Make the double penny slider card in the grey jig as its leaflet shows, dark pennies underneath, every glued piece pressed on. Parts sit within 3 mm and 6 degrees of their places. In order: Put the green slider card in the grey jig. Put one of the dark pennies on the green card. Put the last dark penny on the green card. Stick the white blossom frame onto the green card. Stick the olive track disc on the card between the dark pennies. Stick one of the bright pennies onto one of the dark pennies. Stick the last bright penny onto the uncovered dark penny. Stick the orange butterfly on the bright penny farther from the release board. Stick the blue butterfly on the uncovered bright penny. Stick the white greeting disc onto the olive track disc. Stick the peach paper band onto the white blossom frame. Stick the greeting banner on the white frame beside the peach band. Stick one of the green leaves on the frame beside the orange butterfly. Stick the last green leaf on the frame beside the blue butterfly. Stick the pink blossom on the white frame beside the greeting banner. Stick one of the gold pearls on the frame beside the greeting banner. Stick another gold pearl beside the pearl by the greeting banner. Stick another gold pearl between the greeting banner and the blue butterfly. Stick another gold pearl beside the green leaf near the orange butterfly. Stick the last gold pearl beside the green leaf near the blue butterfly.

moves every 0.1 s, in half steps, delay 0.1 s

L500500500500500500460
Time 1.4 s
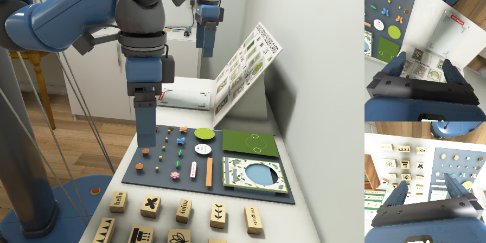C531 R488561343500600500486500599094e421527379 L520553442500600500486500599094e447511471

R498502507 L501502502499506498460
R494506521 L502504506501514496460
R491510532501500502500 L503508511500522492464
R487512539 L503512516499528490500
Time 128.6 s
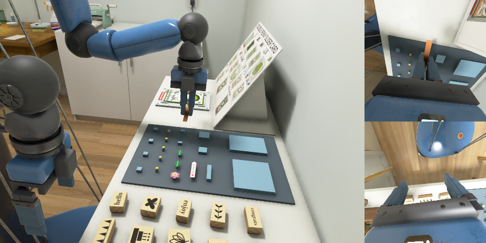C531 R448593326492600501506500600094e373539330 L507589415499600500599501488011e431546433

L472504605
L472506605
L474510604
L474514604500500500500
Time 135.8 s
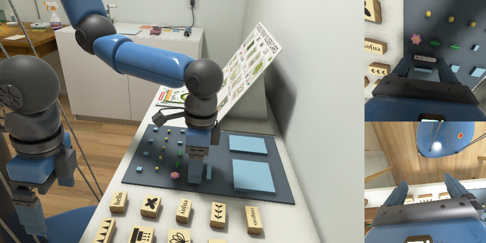C531 R448593326492600500506500600094e373539330 L514603364500600500512500599067e449537411

hold
hold
hold
L500500500500500500493
L500500500500500500504
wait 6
L498476510
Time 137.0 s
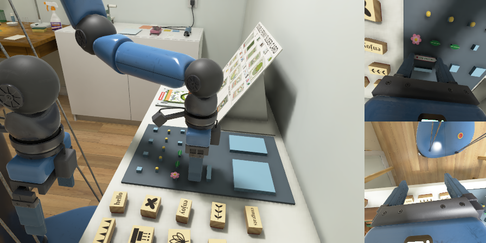C531 R448593326492600500506500600094e373539330 L514603364500600500512500599055e449537411

L495454525
L490452550
L486460575501500502500
L482470591
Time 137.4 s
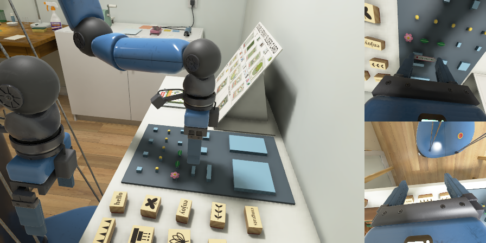C531 R448593326492600501506500600094e373539330 L512593375500600500513500599055e444540418

L482480598
L483486600
L484490601
L482494602
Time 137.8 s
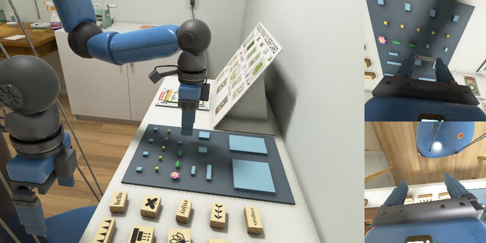C531 R448593326492600501506500600094e373539330 L508590397500600500513500599055e436544428

L484496601501500502500
L484500601
L484504601
L484508601
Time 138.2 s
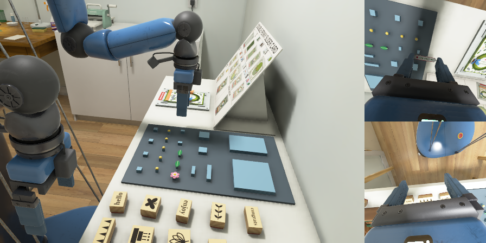C531 R448593326492600501506500600094e373539330 L504589419499600499513501599055e428546434

L484510601
L486510602
L486514602
L485516601502500499500
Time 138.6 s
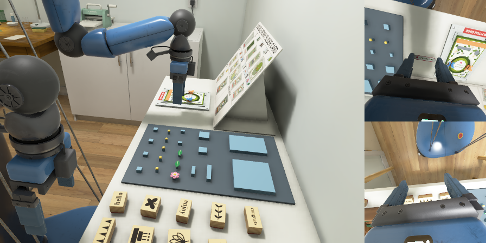C531 R447593326492600501506500600094e373539330 L501592441499600499513501599055e423547436

L486520598
L487524591502500499500
L489526578
L491528557
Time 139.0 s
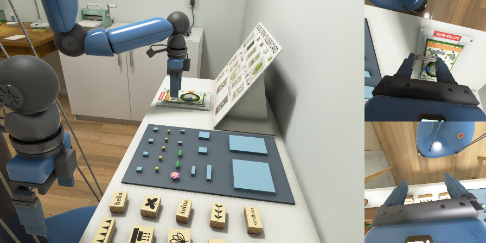C531 R448593326492600501506500600094e373539330 L498597461500600499513501599055e423547438

L495530534
L497526515
L500520504
L500514500
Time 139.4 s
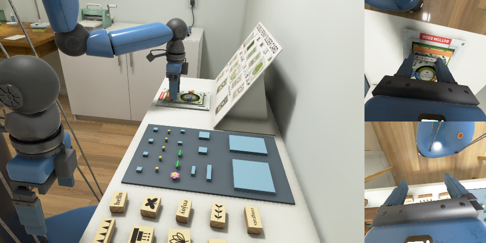C531 R448593326492600500506500600094e373539330 L498602465500600500513500599055e423547438

L500510500
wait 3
L500500500500500500510
L500500500500500500506
hold
